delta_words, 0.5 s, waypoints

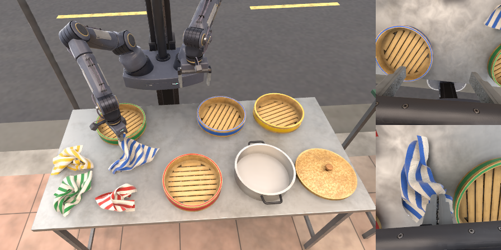R -336 918 717, 0 100 0, -66 0 75, 2. L 12 725 869, 0 100 0, -100 0 -8, 110. Base. Camera 1796, -2 76 65, 100 2 0

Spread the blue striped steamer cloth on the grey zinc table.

R right 27 up 107 away 8 cw 10 close 2 L right 0 tipaway 0 B500500500
